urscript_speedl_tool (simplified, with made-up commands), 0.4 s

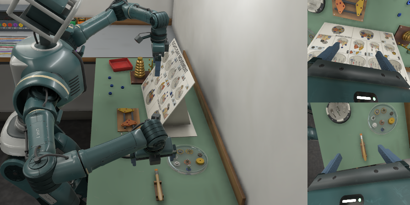R 38 780 857, 3 88 47, 99 -10 13, 110. L 49 709 1363, 0 100 0, -5 0 100, 110. Base. Camera 935, 3 55 84, 100 -5 0

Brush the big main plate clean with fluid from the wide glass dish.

right: speedl(in_tool([0.049, 0.048, 0.063, 0.14, -0.15, 0.11]), a=5)
right: rq_move(0)
left: speedl(in_tool([0.000, 0.000, 0.000, 0.00, 0.00, 0.00]), a=5)
left: rq_move(0)
set_base([0.000, 0.000, 0.000])
